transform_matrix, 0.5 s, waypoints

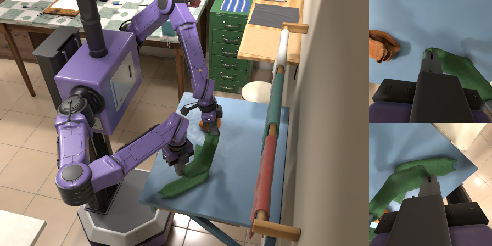R 405 -233 892, 3 -2 -100, -68 -73 -1, 3. L 483 -16 892, 21 3 -98, 15 -99 0, 3. Base. Camera 648 -963 1865, -21 69 -70, 97 26 -3
right matrix: 0.729 -0.684 0.030 0.405 -0.684 -0.729 -0.019 -0.233 0.035 -0.007 -0.999 0.892; gripper: 0.003
left matrix: 0.966 0.153 0.207 0.483 0.150 -0.988 0.032 -0.016 0.210 0.000 -0.978 0.892; gripper: 0.003
base: 0.000 0.000 0.000

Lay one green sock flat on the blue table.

right matrix: 0.730 -0.683 0.025 0.384 -0.683 -0.730 -0.021 -0.250 0.033 -0.002 -0.999 0.862; gripper: 0.001
left matrix: 0.970 0.153 0.189 0.462 0.151 -0.988 0.025 -0.033 0.191 0.004 -0.982 0.862; gripper: 0.000
